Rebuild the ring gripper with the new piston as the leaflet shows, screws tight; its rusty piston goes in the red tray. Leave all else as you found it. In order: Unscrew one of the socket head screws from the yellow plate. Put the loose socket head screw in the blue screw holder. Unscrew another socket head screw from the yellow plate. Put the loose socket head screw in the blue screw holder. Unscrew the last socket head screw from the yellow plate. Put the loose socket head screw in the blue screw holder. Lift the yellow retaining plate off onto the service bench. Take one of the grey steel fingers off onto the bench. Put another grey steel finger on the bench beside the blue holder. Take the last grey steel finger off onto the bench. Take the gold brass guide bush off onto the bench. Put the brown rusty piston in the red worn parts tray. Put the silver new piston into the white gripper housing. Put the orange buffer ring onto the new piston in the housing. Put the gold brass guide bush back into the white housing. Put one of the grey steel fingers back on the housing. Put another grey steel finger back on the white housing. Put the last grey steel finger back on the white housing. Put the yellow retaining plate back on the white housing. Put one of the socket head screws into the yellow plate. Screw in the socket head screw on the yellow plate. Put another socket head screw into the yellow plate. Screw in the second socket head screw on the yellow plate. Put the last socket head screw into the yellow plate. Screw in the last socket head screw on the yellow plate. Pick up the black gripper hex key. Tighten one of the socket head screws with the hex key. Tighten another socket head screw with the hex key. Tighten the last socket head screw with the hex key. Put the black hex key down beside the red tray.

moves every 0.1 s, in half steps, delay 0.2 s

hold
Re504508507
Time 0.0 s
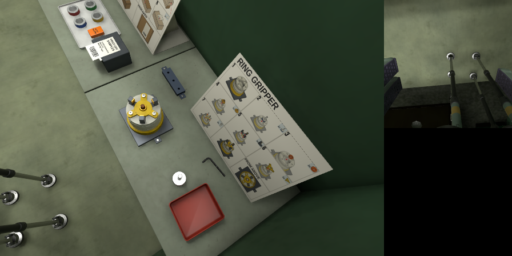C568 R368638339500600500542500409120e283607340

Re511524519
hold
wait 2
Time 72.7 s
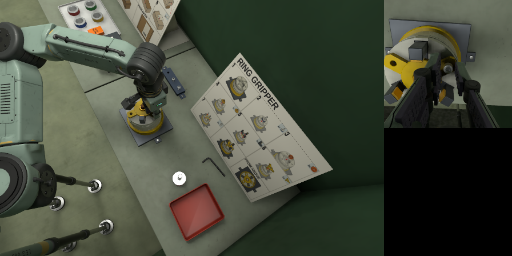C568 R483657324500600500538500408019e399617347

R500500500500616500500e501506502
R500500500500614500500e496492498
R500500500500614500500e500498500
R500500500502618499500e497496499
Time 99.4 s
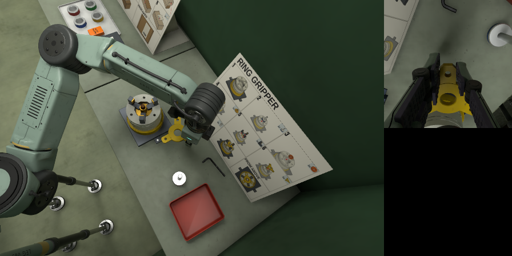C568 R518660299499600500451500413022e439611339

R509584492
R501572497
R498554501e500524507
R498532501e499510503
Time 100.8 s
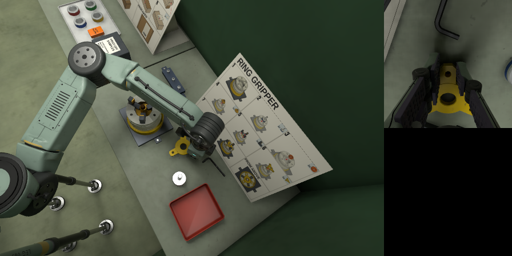C568 R522683296500600500452500413022e443624342

R499510498
R500508500
R500500500
hold
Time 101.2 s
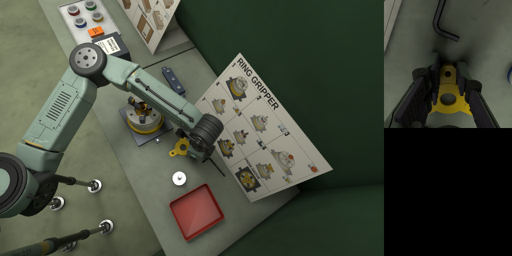C568 R522685296500600500451500413022e444625342

hold
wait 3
R501500502500500500510
R501500502500500500507
hold
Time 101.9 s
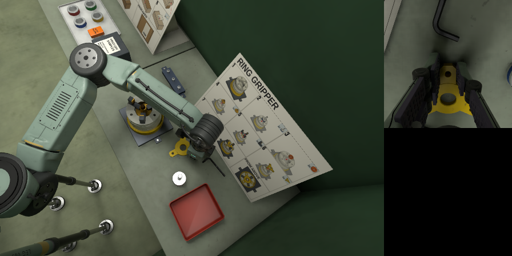C568 R522685296500600500451500413022e444625342

hold
hold
R498482501
R494456501
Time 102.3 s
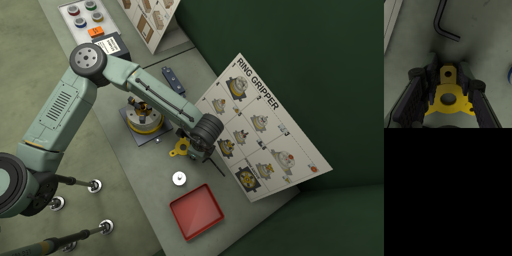C568 R522685296500600500451500413029e444625342

R474438511500514500500
R449434523500534500500e448478514
R424434536500550500500e423478520
R409436542500558500500
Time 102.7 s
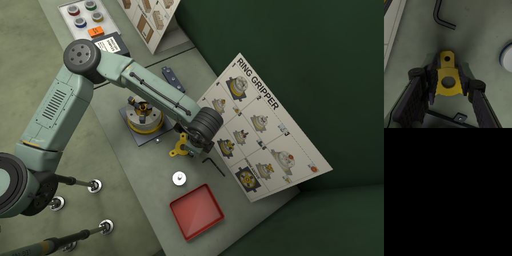C568 R516673299501600500441500419029e437621343

R403438543501562502500
R399436545501564502500e398488511
R397436546499566503500e393478503
R401438544499564503500e392472494
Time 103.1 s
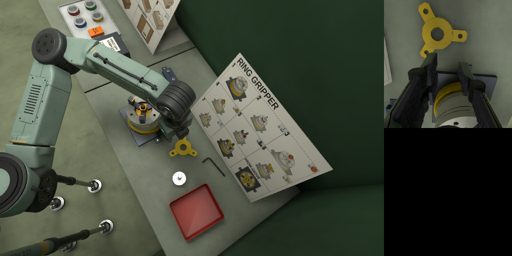C568 R496659308501600500412501452029e416619348

R414450539499556503500e407476487
R432466531501546502500e423476483
R454494520501532502500e445486486
R476522510e470504497
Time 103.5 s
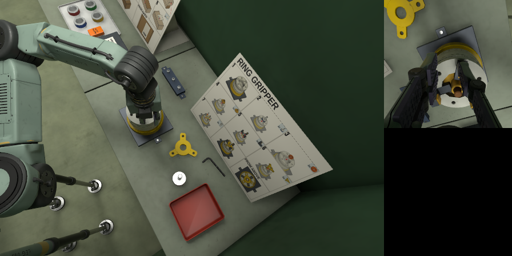C568 R477649317501600500400501492029e395614346

R490540503499504503500e486516504
R498544501
R498532501
R500514500
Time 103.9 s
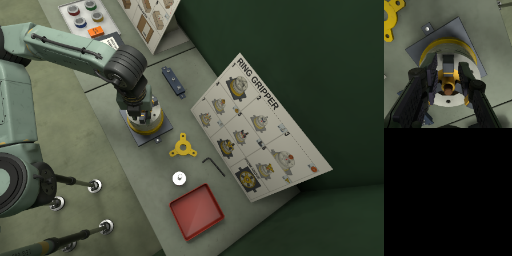C568 R474655318500600500400500498029e391616346

hold
hold
R500500500500500500471
hold
hold
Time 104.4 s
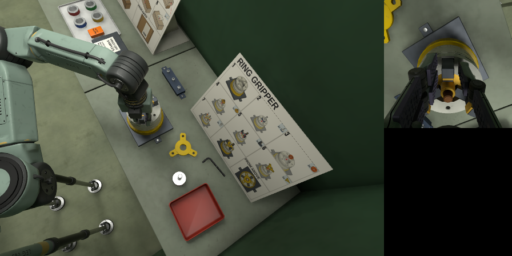C568 R474657318500600500400500498029e391617346

hold
hold
hold
hold
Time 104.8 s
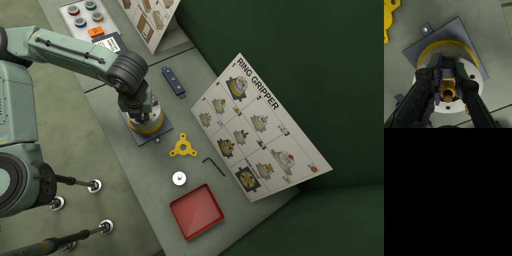C568 R474657318500600500400500498016e391617346

R500484500
R500458500
R503442489e508466490
R506446475e515462489
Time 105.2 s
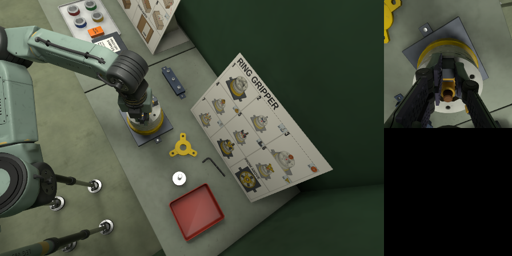C568 R474655318500600500400500498016e391616346

R511470456e525468492
R515506435e533480497
R523534417e544484500
R526552406e556486500
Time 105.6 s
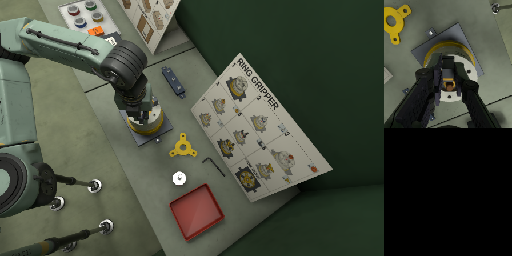C568 R476646311500600500400500498016e396609344

R523564412e559502505
R516570433e561536517
R510572457e546548519
R505576476e527538514
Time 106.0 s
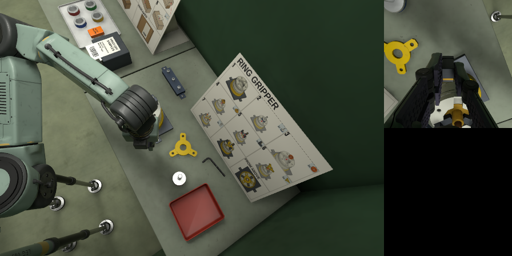C568 R480658293499600501400499498016e409610345

R503568489e511528510
R501550497e502522508
R500530500e500514504
R500510500e499506503
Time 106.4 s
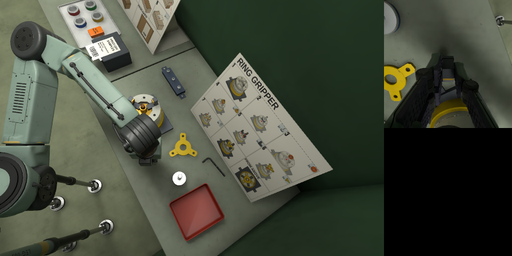C568 R481673288500600500400500498016e413617347

Re498500501
hold
hold
R500502500
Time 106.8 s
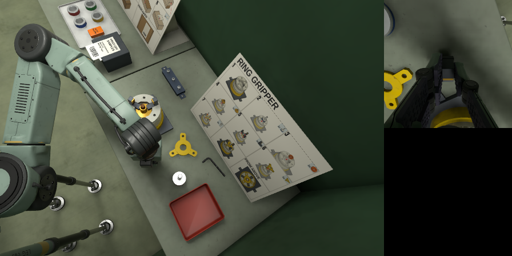C568 R481676288500600500400500498016e413617348

R500504500
R500508500
R500510500
R500510500
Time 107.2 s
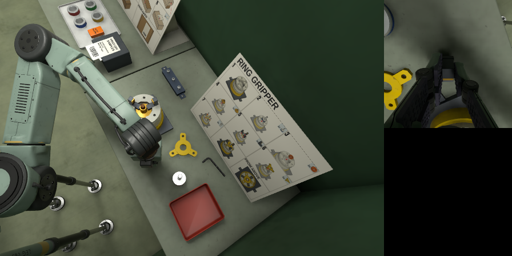C568 R481677288500600500400500498016e414618348

R500510500
R500510500
R500508500
R500500500
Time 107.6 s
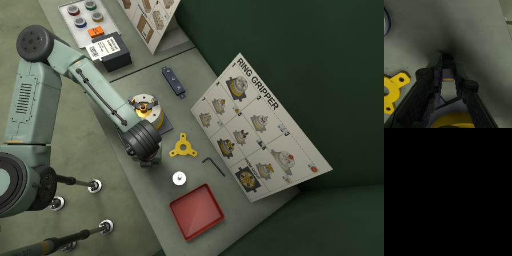C568 R481679288500600500400500498016e414619348

hold
hold
hold
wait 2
R500500500500500500512
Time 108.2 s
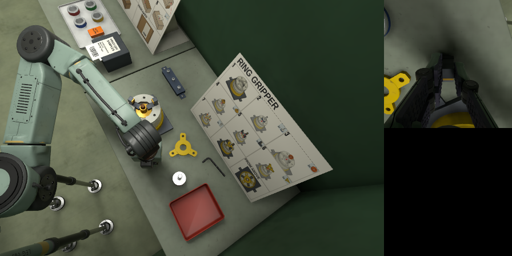C568 R481679288500600500400500498016e414619348

hold
hold
hold
R500496500
R500472500
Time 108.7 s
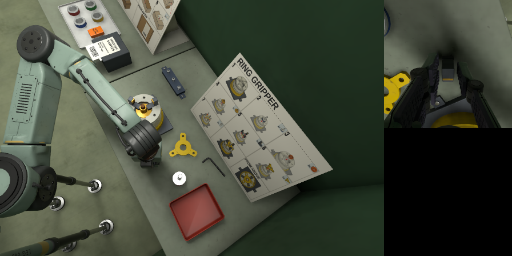C568 R481679288500600500400500498028e414619348

R499446503
R500426512e486472492
R500422523500490500500e478466490
R502432543500450500500e463458485
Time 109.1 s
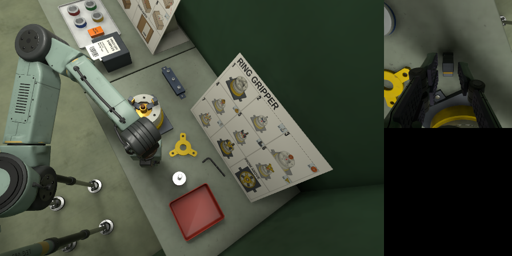C568 R481671289500600500400500498028e412615347

R503446561500408500500e458468488
R503460577500388500500e457480490
R504470586500386500500e457482490
R504472590500384500500e465490492
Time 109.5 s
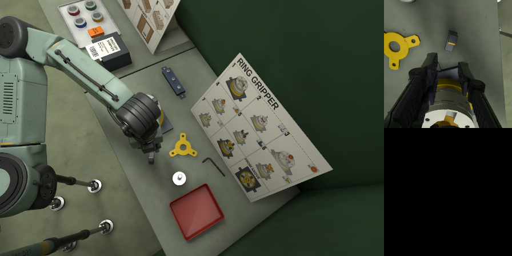C568 R482657299501600500411500454028e404609345

R504470590500384500500
R504472593500384500500e480492493
R503474589501388502500
R504482581501392502500e492498498
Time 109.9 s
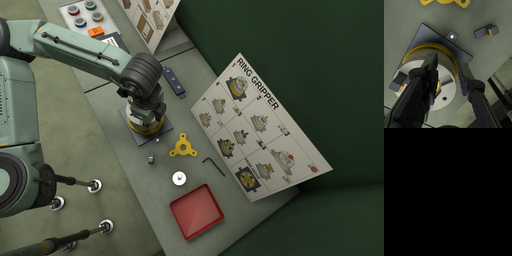C568 R483651318500600500477500403028e397607343

R503494563502408499500e496502500
R502516543502442499500
R500536521
R501546506500498500500
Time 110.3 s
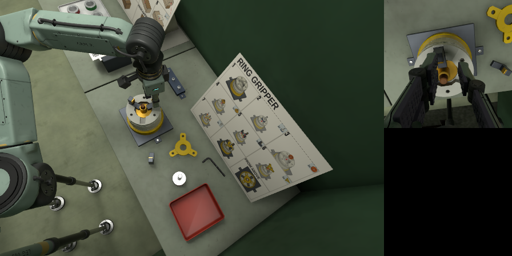C568 R484648334500600500549499413028e395606343

R501540502
R500524500
hold
hold
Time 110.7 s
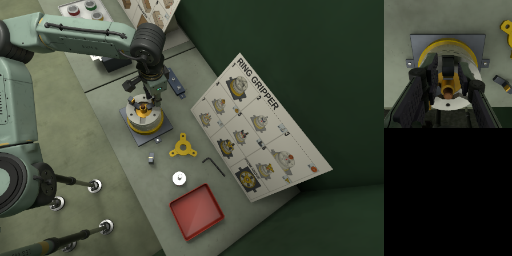C568 R484657336500600499552499414028e395611344

hold
R500500500500500500472
hold
hold
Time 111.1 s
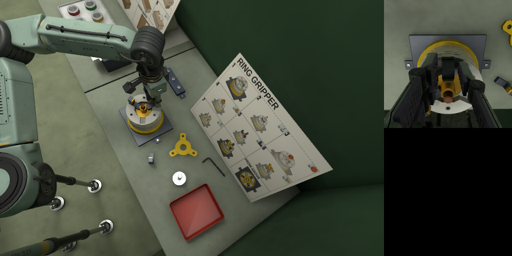C568 R484657336500600500551500414027e395611344

hold
hold
hold
hold
